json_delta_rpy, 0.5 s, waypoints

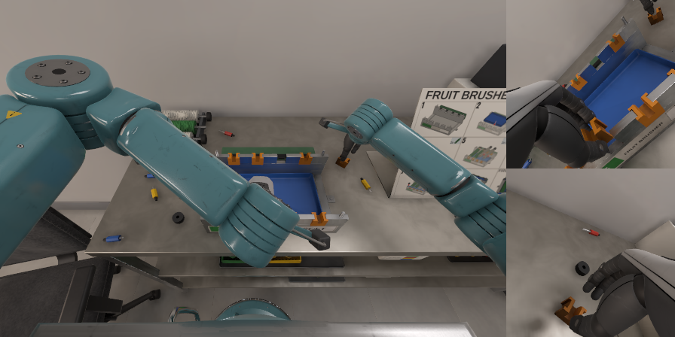R 565 -300 906, 0 0 -100, 74 -67 0, 36, tips 15 21 125, 21 72 125, 4 72 125. L 336 -14 959, 1 4 -100, -100 1 -1, 16, tips 15 -30 124, 21 -61 125, 4 -62 125. Base. Head 0 52. Camera 143 0 1358, 62 0 -78, 0 -100 0

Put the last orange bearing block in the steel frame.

{"right": {"position": {"x": -1.3, "y": -0.3, "z": -39.0}, "rotation": {"roll": 0.0, "pitch": 0.1, "yaw": 0.1}, "grip": 0.26, "thumb": {"thumb_x": 0.0, "thumb_y": 6.3, "thumb_z": 0.0}, "index": {"index_x": 0.0, "index_y": -5.3, "index_z": 0.0}, "middle": {"middle_x": 0.0, "middle_y": -4.2, "middle_z": 0.0}}, "left": {"position": {"x": 0.0, "y": -0.1, "z": -0.1}, "grip": 0.01, "thumb": {"thumb_x": 1.8, "thumb_y": -17.8, "thumb_z": -5.6}, "index": {"index_x": -0.5, "index_y": 11.3, "index_z": -3.8}, "middle": {"middle_x": 0.3, "middle_y": 6.4, "middle_z": -2.9}}, "base": {"forward": -0.1, "left": 0.2, "turn_left": 0.0}}
